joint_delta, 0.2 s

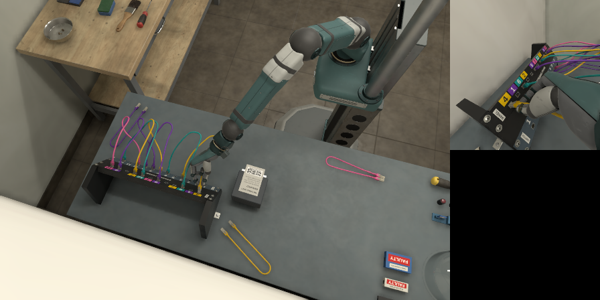R joints -57 54 76 -4 67, 460 672 985, -18 73 -66, 98 15 -11, 0, tips 15 40 124, 16 59 126, 6 44 69. Torso joints 672. Base. Camera 224 935 2090, 16 -35 -93, -95 -30 -5

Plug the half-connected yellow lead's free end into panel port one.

R496501493505502501t501507498i501493498m500500500 B500500500
